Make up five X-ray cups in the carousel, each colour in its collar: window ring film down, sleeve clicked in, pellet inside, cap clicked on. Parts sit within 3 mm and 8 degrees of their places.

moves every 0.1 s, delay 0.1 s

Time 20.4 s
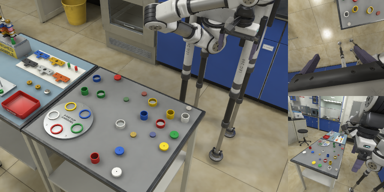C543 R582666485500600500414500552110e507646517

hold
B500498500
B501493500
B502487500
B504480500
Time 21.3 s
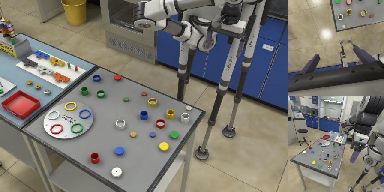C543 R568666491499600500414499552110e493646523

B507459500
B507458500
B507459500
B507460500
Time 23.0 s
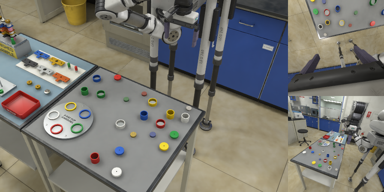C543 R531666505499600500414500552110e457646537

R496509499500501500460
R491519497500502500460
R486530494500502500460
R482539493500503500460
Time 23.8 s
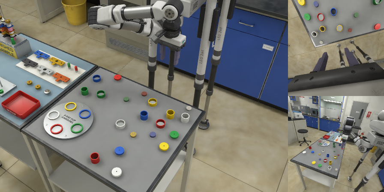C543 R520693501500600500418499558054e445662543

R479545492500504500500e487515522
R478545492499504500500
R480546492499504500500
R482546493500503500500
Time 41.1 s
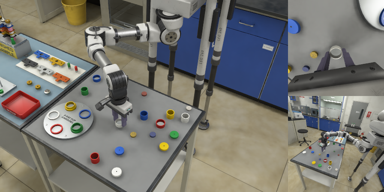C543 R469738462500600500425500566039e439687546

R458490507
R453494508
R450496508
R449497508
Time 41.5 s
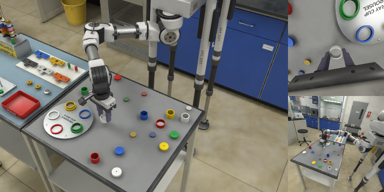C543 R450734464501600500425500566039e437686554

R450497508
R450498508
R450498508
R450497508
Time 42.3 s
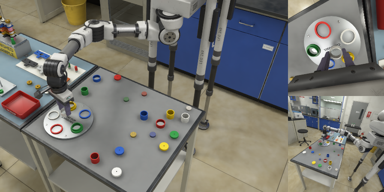C543 R407733471501600500425501566039e437685555

R468504505
R479505503
R491504501
R497502500
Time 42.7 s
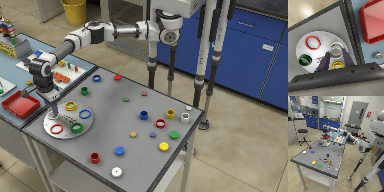C543 R398734472501600500425500566039e437686553

hold
hold
R501503500
R501506500
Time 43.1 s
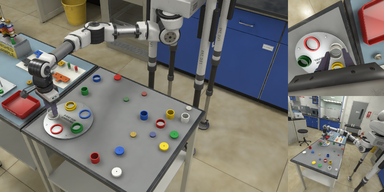C543 R398735472500600500425500566039e437686553

R500506500
R500504500
R500503500
R500503500
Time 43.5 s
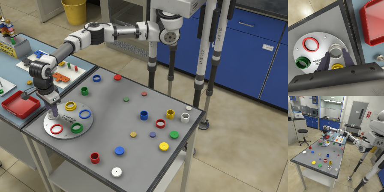C543 R398737472500600500425500566039e437687553

R500504500
R501504500
hold
hold
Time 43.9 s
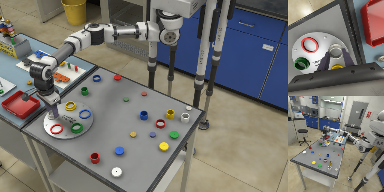C543 R398738472500600500425500566039e437688553

hold
R500501500
R500503500500500500510
R500503500500500500509
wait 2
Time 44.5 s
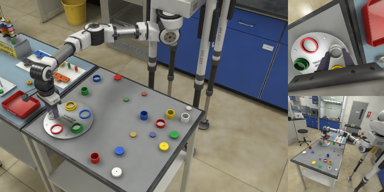C543 R398739472500600500425500566048e437688553

R500499500
R500493500
R501488502500500500506
R509486513
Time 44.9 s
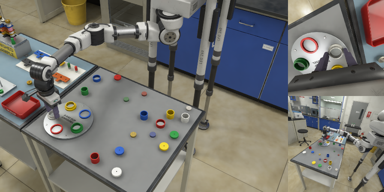C543 R398737472500600500425500566048e437687553

R517488527
R522492538e495502549
R525497543
R527500544
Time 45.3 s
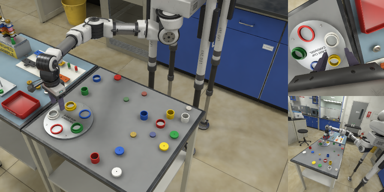C543 R405733484500600500425500566054e435686572

R528502544
R527501544
R527501545
R527501545
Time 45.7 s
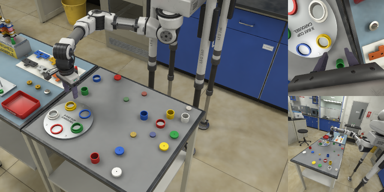C543 R416733503499600500425500566054e438688593

R527501544
R527501544
R527501544
R526502542
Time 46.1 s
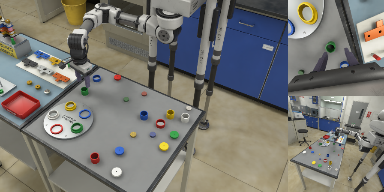C543 R427733522499600500425500566054e445689612

R524504538
R517506529
R511507519
R505505509
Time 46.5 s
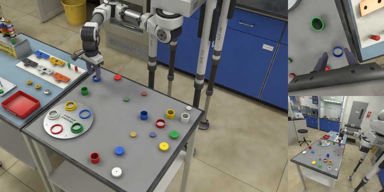C543 R435735536499600500425500566054e452691625

hold
hold
R500508500e499508499
R500515500
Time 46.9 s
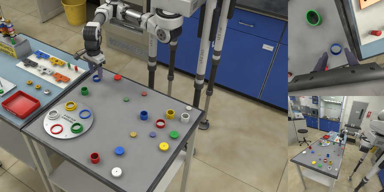C543 R436736537499600500425500566054e452693625

R501514500
R500508500500500500482
R500505500
hold
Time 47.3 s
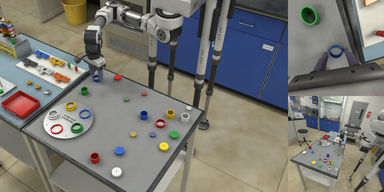C543 R436741537500600500425500566053e453695626

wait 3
R500500500500500500496
hold
hold
R500494500
R500488498
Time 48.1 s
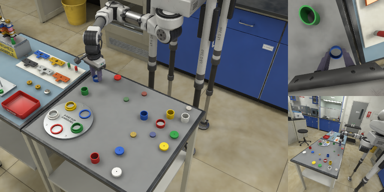C543 R436741537500600500425500566039e453695626

R499481487
R497478473
R497483460
R496491453
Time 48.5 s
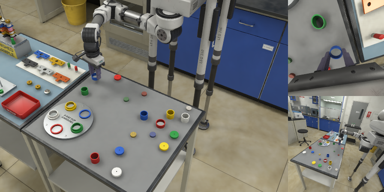C543 R436733530500600500425500566039e446689616

R496495450
R495497449
R495498448
R495498449
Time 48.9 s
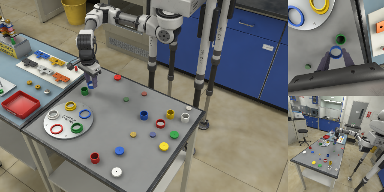C543 R434731508500600500425500566039e438686595

R496498449
R496499449
R495501451
R495503456
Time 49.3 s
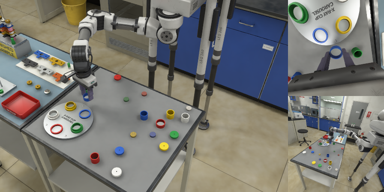C543 R433731486501600501425500566039e435685573

R497507468
R498509481
R499507492
hold
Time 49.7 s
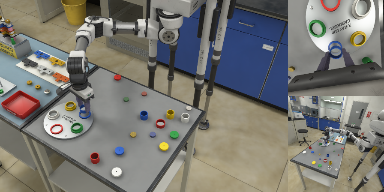C543 R432734474500600500425500566039e435686564

hold
hold
R499503501
R499506501
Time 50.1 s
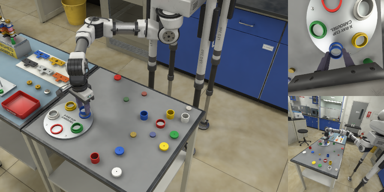C543 R432734474500600500425500566039e435686564

R500506500
R500505500
R500504500
R500504500
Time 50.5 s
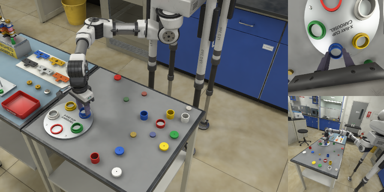C543 R431737474500600500425500566039e435687564

R501503500
R501503500
R500502500
hold
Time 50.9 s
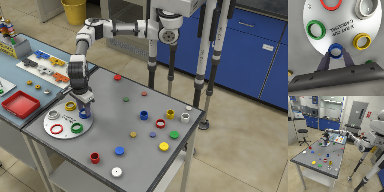C543 R432738474500600500425500566039e435687564

hold
R500502500
R500503500500500500510
R500502500500500500509
hold
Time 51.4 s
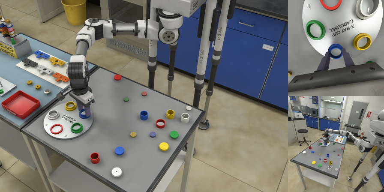C543 R432739474500600500425500566039e435688564

hold
hold
hold
R500499500
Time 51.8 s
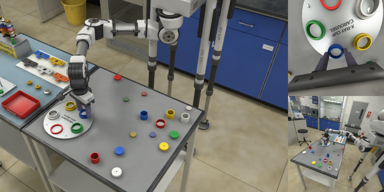C543 R432739474500600500425500566048e435688564

R500494500
R503488500500500500506
R518486497
R536488494
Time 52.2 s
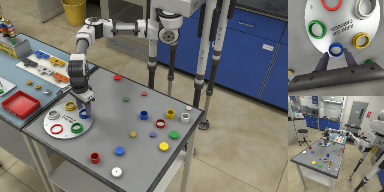C543 R434735474500600500425500566048e435686564

R548492492
R553497492
R555500492
R555501491e503501479
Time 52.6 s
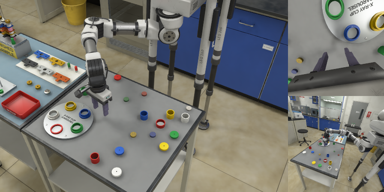C543 R456733471499600500425500566054e436684559

R555501491e504502476
R555501492500500499500
R555500492
R555500491
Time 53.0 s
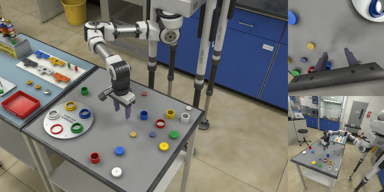C543 R479733468500600500425500567054e439683548

R555501491
R555501491
R553502492
R549503493
